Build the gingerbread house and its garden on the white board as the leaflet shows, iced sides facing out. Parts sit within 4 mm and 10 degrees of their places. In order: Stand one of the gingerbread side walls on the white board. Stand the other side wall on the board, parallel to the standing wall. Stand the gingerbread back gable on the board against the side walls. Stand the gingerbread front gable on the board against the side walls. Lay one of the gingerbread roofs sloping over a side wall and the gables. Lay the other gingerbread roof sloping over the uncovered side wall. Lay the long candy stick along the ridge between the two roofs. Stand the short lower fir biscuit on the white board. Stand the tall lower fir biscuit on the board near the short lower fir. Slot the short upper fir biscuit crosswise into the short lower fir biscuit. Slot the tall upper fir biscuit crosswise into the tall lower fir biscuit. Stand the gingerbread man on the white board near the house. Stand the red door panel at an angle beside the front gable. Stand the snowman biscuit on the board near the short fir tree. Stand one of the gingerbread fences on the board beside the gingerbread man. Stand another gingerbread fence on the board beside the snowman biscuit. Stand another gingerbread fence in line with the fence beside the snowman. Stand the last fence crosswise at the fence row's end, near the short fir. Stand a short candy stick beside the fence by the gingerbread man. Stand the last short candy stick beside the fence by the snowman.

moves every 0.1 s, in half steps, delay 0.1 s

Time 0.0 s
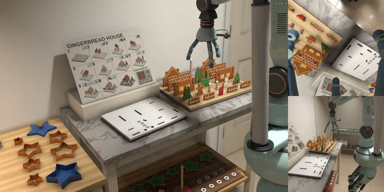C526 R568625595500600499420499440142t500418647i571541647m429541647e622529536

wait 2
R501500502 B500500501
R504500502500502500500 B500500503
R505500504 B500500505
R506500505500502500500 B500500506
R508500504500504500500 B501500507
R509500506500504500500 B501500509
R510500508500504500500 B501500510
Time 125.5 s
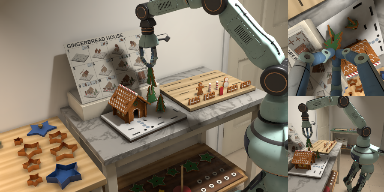C526 R505634611505600493459496409001t500489646i505503645m493505647e573554568

hold
R498500501502506503500
R497504499502512506500
R499506498501510504500
R500510500501504502500
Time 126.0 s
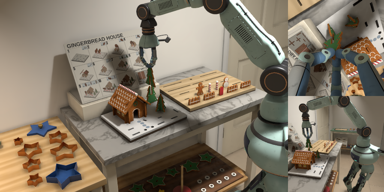C526 R504635611502600494454495411001t500489646i505503645m493505647e574554567

R500512500
R500512500
R500510500
R500510500
R500512500
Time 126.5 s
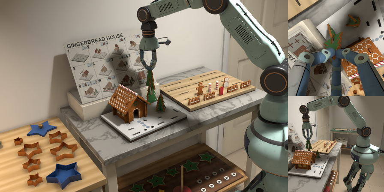C526 R504638611501600494453496412001t500489646i505503645m493505647e574554567

R500512500
R500512500
R500510500
R500510500
R500512500
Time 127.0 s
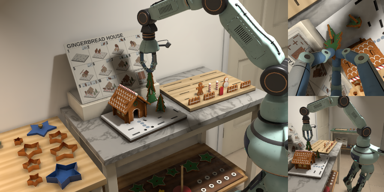C526 R504641611501600494453496412001t500489646i505503645m493505647e573554568

R500512500
R500510500t501510495m512488491
R500510500
R500512500
R500512500
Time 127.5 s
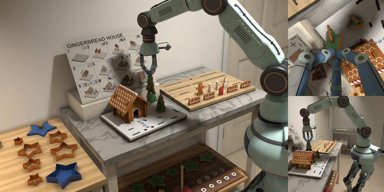C526 R504644611501600494453496412001t500489646i505503645m493505647e573555568

R500512500
R500512500
R500510500t501510495m513488490
R500510500t501510495
R500510500t501510495
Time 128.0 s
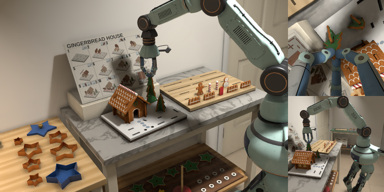C526 R504647611501600494453496412001t500489646i505503645m493505647e572556568

R500512500t501510495
R500512500t501510495
R500510500t501510495
R500510500t501510495
R500512500t501510495
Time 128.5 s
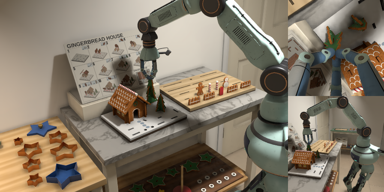C526 R504650611501600494453496412001t500489646i505503645m493505647e571557569

R500512500t501510495
R500512500t501510495
R500512500t501510495
R500510500t501510495
R500510500t501510495
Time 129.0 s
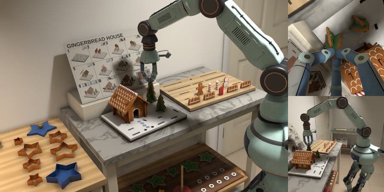C526 R504654611501600494453496412001t500489646i505503645m493505647e570558569

R500512500t501510495
R500512500t501510495
R500510500t501510495
R500510500t501510495
R500510500t501510495
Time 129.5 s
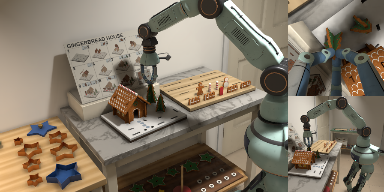C526 R504657611501600494453496412001t500489646i505503645m493505647e570558570

R500512500t501510495
R500512500t501510495
R500508500t501510495
Rt501510495
Rt501510495
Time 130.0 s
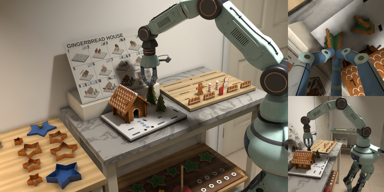C526 R504659611501600494453496412002t500489646i506503645m493505647e569559570

Rt501510495
Rt501509495i495498497m511490492
Rt500504498i498499499m505495497
Rt500499500i501500500m499500500
Rt500497500i502502500m498501500
Rt500495500i504503500m496502500
Rt500492499i510506500m491505499
Rt500493500i509505501m491505499
Rt500497500m494503500
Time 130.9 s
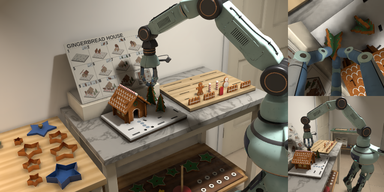C526 R504659611501600494453496412015t500482646i512507645m487508646e569559570

R500498500t500501500m498500500
R500482500
R501462502t500501500m500499500
R515448507502496499500
R532444512503492498500t500497500i503502500m497501500
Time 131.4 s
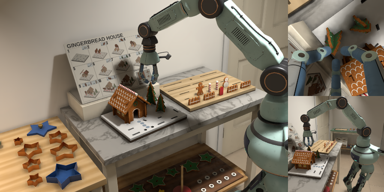C526 R505654611502600494454496411022t500481646i516509646m483510646e570558570

R561456519506478491500
R591470523509460484500
R610488526510448479500
R617504526509442474500
R615520523506440474500
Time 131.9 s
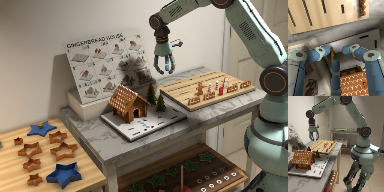C526 R527646618513599504485506401028t500478646i519511646m481511646e580549566

R611530524501438473500
R610538522498438472500
R604544521496442473500
R587546518495456479500
R566546515495472486500
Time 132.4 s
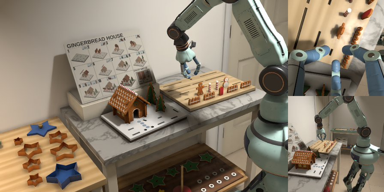C526 R557655625530594516540503409028t500478646i519511646m481511646e588544565

R546542510499486491500
R526534506501494497500
R511520505
R504508502
R500502500
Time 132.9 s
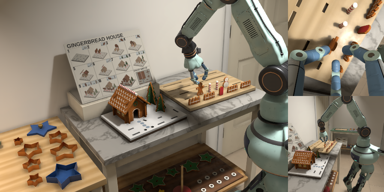C526 R566663627533593518549499413028t500478646i519511646m481511646e588545568

hold
hold
R504512502
R509528506500502500500
R510530508
R509524506t500503500i498498500m503499500
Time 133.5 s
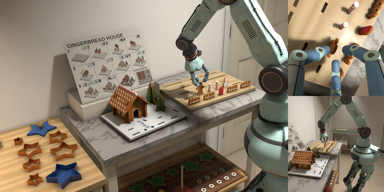C526 R567667628533593518549499413028t500478646i519511646m481511646e587547570

R506516501t500504500i496498500m504498500
Rt500504500i496498500
Rt500504500i496498500m504498500
Rt500504500i496497500m504498500
Rt500504500i496497500m504498500
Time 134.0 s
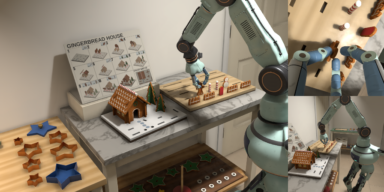C526 R568670629533593518548499413018t500483646i515509646m485509646e586548572

Rt500504500i496497500m504498500
Rt500504500i496498500m504498500
Rt500499500i499500500m504497500
Rt500503499i496498498m504498498
Rt500507497i491494495m508495495
Rt500512494i487492492m511493492
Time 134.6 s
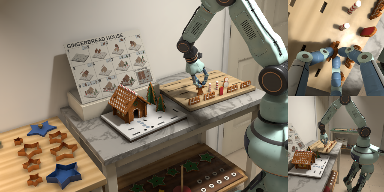C526 R568670629533593518548499413010t500486647i511507647m490506647e586548572

Ri489492493
R500488500t500512494i492491494m508492495
R500472500m507492495
R499456498t500511495
R497446495i493491495
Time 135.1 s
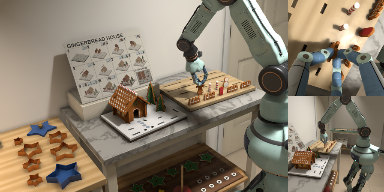C526 R568667629533593518549500413004t500488646i507506645m494506645e587547570

R477442477
R456444453t500512494i494491495m506492496
R433454427502498499500
R419464410502496499500
R412474400502496499500i494491495m505491496
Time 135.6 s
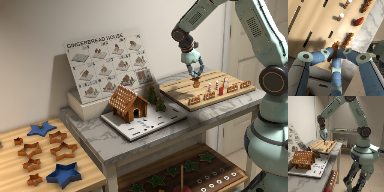C526 R559653619533593519549500413004t500487647i507505645m494505645e590541560

R411484398503496501500
R410492400501496502500
R407498399501494502500
R402502400501494502500t500513493i495490495m504491495
R405506403499496503500
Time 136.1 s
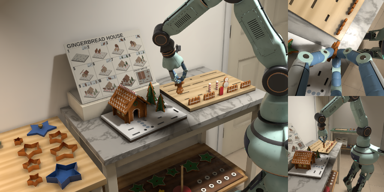C526 R535648591532592523554503416004t500487647i507505645m493505645e583542550

R401512405501496504500
R399516409502494503500m503492496
R394520412501494502500
R393524418499494503500i496490496m503491497
R392532426
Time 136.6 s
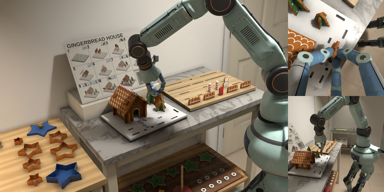C526 R508651565529592527558505418004t500487647i507504645m493505645e567552542

R392538438499496503500
R407546457
R431548474499498503500
R460544491
R483536500
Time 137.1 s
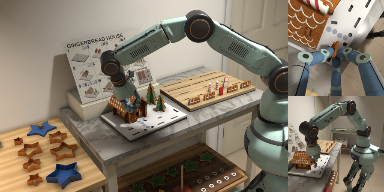C526 R483661550527592528560506420004t500487647i507504645m493504645e548573535

R497522502
R498508501
R500502500
hold
Rt500515492i497491496m502491497
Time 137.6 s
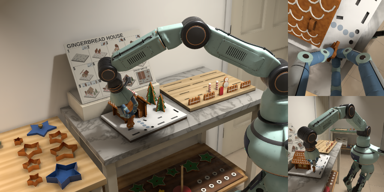C526 R481666549527592527560506420004t500487647i507504645m493504645e546577535

hold
R500504500498502501500
R500508500t500512494i490494493m510494493
R500510500
R500510500
R500512500
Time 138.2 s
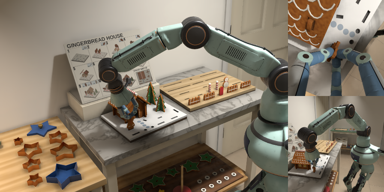C526 R481668549526593527559506420003t500487647i506505645m494505645e546577535

R500512500
R500510500
R500506500
hold
hold
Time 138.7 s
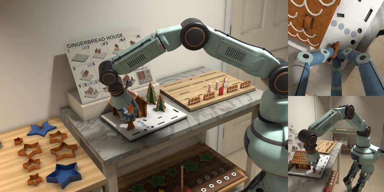C526 R481670549526593527559506420003t500487647i506505645m494505645e545578535

Rt500506497i495496497m505497497
Rt500499500i499500500m501500500
Rt500498500i502501500m498501500
Rt500496500i504502500m496502500
Rt500495499i506503500m493503500
Rt500495500i507503501m493503501
Rt500498500i506502502m494502502
hold
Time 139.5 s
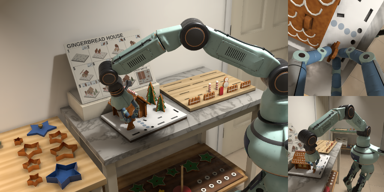C526 R481670549526593527559506420016t500481646i512508645m488508645e545578535

R498490497t500501500i503501501m497501501
R493470493
R500452493500504500500
R519442499500508500500
R549440515497520499500t500497500i503501500m497501500
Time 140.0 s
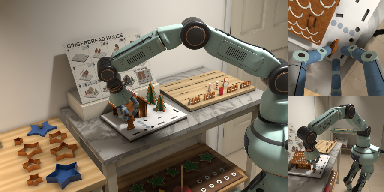C526 R481665548527593526559506419022t500481646i516510647m484510647e546576535

R580440532497540499500
R591450542497556499500
R586466545498564497500i501501500
R575480543497568495500
R569486540499570496500
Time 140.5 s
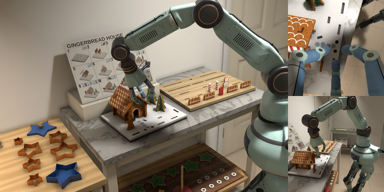C526 R500651556534593512523504403028t500478647i519511647m481511647e559559542

R566488540499570496500
R564492541498570494500
R564496541498570494500
R563498542500568493500
R563498542500568493500
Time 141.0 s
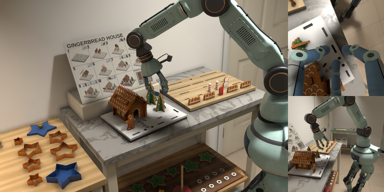C526 R518648567538592487459504409028t500478647i519511647m481511647e569552552

R561500540499566491500
R563500542499566491500
R563502542499568491500
R563504542498568489500
R560506541498566489500
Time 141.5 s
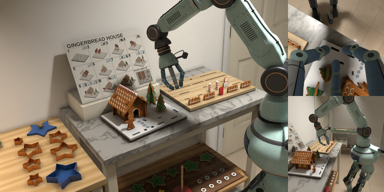C526 R534648578529589464413509452028t500478647i519511647m481511647e580547560

R560506541498566489500
R560506541497566488500
R560508541495566486500
R560510541494566487500
R560510541494566487500
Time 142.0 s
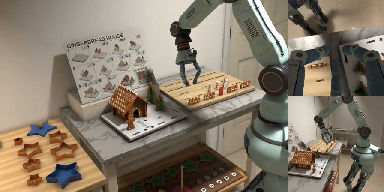C526 R550650589510585448403519513028t500478647i519511647m481511647e590544568

R559510540494566487500
R559512540492566488500
R560512541489566488500
R559512540489564488500
R559514540489566488500
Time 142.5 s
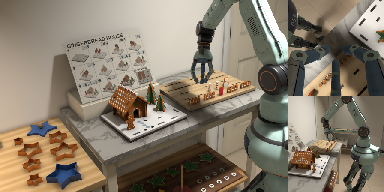C526 R565652600484581443432532565028t500478647i519511647m481511647e600544575

R558516538488566489500
R559518540486566490500
R560518541483566490500
R561520543483566490500
R570526549484564491500
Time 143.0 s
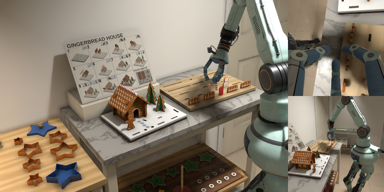C526 R580656612458577451486548587028t500478647i519511647m481511647e611545583

R581532558484560494500
R579536560485548496500
R567538551491532497500
R541536532496516498500
R513532513
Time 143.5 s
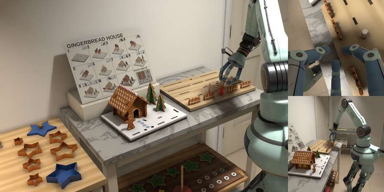C526 R600665628441573465529559575028t500478647i519511647m481511647e625552595

R497522502
R496510501502500499500
hold
hold
R488514493
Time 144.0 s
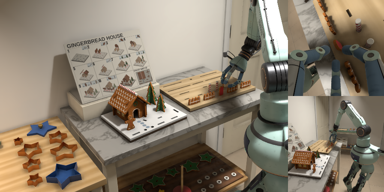C526 R601670629441573466532559574028t500478647i519511647m481511647e626555598

R477528487
R477528487502498499500
R482522491t500505500i496497500m505498500
R489512495
Rt500505500i496497500m505498500
